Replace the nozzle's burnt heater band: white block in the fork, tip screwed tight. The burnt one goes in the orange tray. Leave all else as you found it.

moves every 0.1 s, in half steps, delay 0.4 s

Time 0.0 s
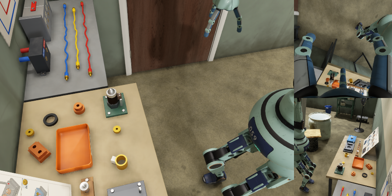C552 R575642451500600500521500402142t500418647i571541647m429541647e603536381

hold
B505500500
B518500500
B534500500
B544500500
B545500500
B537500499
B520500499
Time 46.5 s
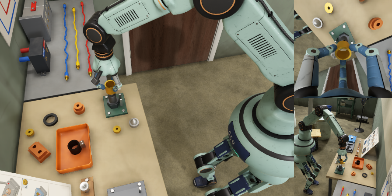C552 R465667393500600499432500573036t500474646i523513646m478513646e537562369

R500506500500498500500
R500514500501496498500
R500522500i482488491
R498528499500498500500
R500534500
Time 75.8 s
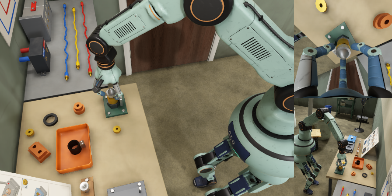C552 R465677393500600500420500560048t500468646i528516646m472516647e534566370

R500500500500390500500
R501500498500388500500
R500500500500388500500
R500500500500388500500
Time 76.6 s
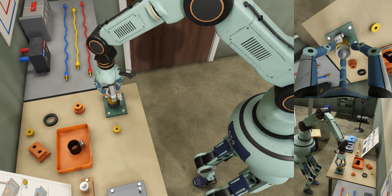C552 R465677393500600499449500414048t500468646i528516646m472516647e534566370

R500500500500436500500t500504500i497498500m504498500
Ri497498501m501500500
Rt500504501i497498501
Rt500499500i496498500
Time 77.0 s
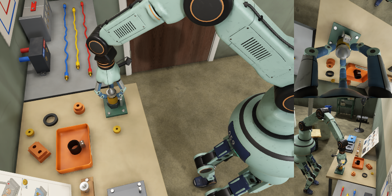C552 R465677393500600500529500404041t500471646i525515646m475514647e534566370

R500500500500500500500i495497500
Rt500507498i492495497m509495497
R500500500500508500500t500520492i478487487m523487488
R500500500500546500500t500524489i472484482m528484483
R500500500500588500500t500526487i469483479m530482480
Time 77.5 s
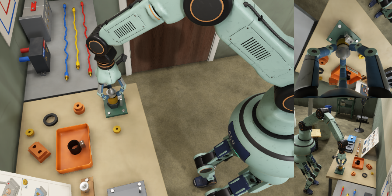C552 R465677393500600500538500408038t500472646i522513647m476514647e534566370

R500500500500608500500t500526487i468482478m532481479
R500498500500612500500t500529484i465480473m535479475
R500498500500612500500t500532482i462478469m538477471
R500498500500612500500t500533480i460477466m539476468
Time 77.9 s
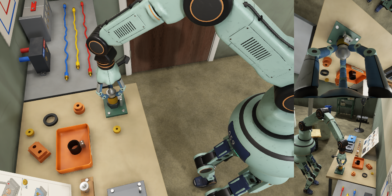C552 R465677393500600500505500400033t500476646i520512646m478513646e534566370

R500498500500612500500
R499498502500610500500i460477467
R499498502500610500500
R499498502500612500500
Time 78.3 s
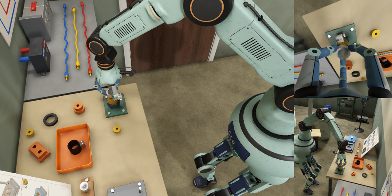C552 R465678393500600500428500430032t500477646i520512646m479513646e534566370

R499498502500612500500
R499498502500610500500
R499498502500612500500
R501498503500612500500
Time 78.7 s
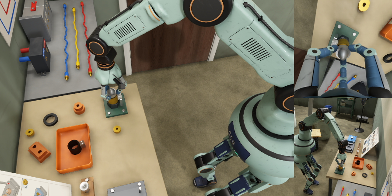C552 R465678393500600500400500507032t500477646i520512646m479513646e533566370

R501498503500610500500
R502498501500612500500
R502498501500610500500
R502498501500612500500
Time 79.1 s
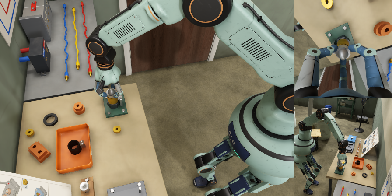C552 R465678393500600500447500585032t500476646i520512646m479513646e533567370

R502498501500612500500
R502498501500608500500
R500498500500594500500i459480467m537476469
R500498500500576500500
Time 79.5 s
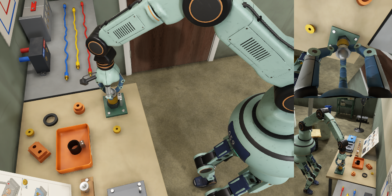C552 R465678393500600500517500599032t500476646i520511646m479513646e533566370

R502498501500552500500i456485467m534470469
R503498499500532500500i455489468m531466470
R503496499501516498500i454492468m529463470
hold
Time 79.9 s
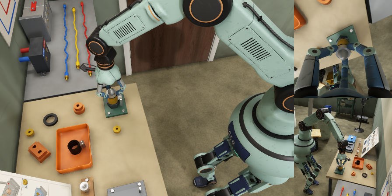C552 R465678393500600500577500564032t500477645i523505645m484520645e533566370

R503496499500502500500t501532480i454494468m528461469
Rt501532480i453495468m528460468
R503496499500500500500t501525487i460493476m526467476
R503496499500496500500t500509496i487496495m510490495
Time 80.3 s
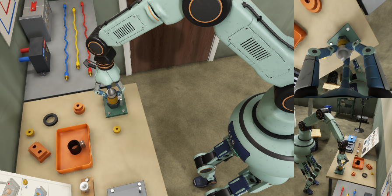C552 R465678393500600500585500553032t500477645i523503645m486521645e533567370

R503496499500494500500t500499500i501500500m500501500
R503496499500492500500t500497500i503501500m498502500
R503492499500492500500t500500499i500500499m501501500
R501478498t500499499i501501499m499501499
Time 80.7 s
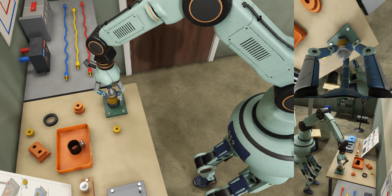C552 R465678393500600500584500554033t500476645i523504646m484521645e533566370

R501464498t500491500i508508500m491502500
R503446499t500476501i519519500m478505501
R504432500t500476502i520519501m474506502
R515434496t500483501i514514501m480504501
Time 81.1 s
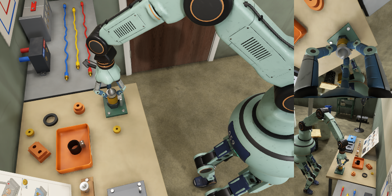C552 R465675393500600500582500558037t500474645i526504646m484522645e534565370

R528442494i506507500m488501500
R546452487501498498500
R559460484t500499500i500502500
R560468483
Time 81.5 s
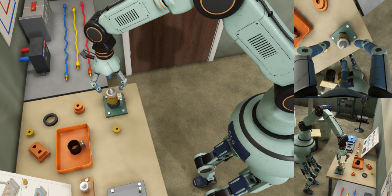C552 R466662393499600500582501558082t500450647i544523647m460527647e540559368

R554476484
R541484489
R526490493
R511496496
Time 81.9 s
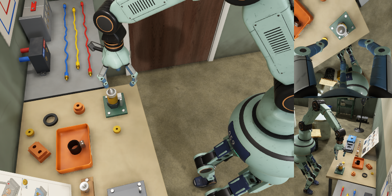C552 R478653390500600500581500558088t500448647i545526647m455526647e551549365

hold
hold
hold
hold
